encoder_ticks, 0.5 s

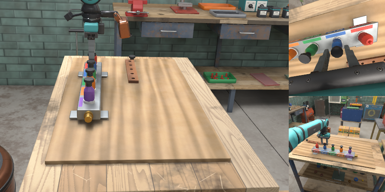R joints 2 0 97 -1 83 -5, 659 -25 135, 0 -1 -100, -6 100 -1, 40. Camera 788 -1309 525, 5 92 -40, 100 -4 5
2072,2050,3151,2042,2990,1987,40

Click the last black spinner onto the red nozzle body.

2070,2051,3126,2049,3014,1959,43
